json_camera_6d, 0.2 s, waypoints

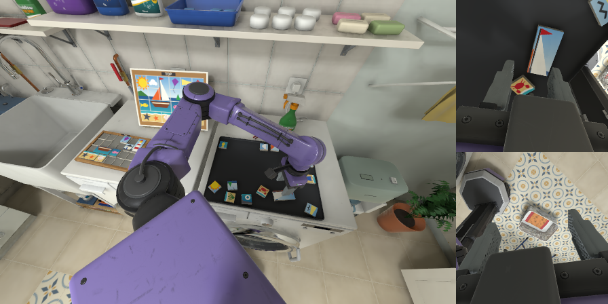R 519 385 -112, 0 61 79, 64 61 -47, 94. L 206 124 591, -2 61 79, 11 79 -60, 49. Base. Head 50 52. Camera 609, 0 -61 -79
{"right": {"position": [0.519, 0.385, -0.112], "rotation": [0.768, -0.508, 0.390, 0.640, 0.608, -0.469], "gripper": 0.094}, "left": {"position": [0.206, 0.124, 0.591], "rotation": [0.993, -0.079, 0.083, 0.113, 0.790, -0.603], "gripper": 0.049}, "base": [0.000, 0.000, 0.000], "head": [0.877, 0.915]}

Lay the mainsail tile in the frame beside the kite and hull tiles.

{"right": {"position": [0.518, 0.384, -0.112], "rotation": [0.768, -0.508, 0.390, 0.640, 0.608, -0.469], "gripper": 0.094}, "left": {"position": [0.220, 0.137, 0.585], "rotation": [0.997, -0.062, 0.043, 0.075, 0.791, -0.608], "gripper": 0.049}, "base": [0.000, 0.000, 0.000], "head": [0.875, 0.915]}
